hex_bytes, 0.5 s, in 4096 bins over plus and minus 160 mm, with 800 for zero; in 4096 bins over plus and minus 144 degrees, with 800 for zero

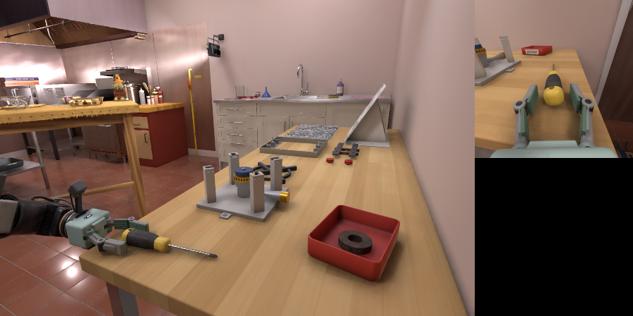R -226 295 459, 95 5 -31, -31 0 -95, 58. Base. Camera 311, -1 28 96, 100 4 0

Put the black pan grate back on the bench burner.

97E7FA7C7800800800667800800800
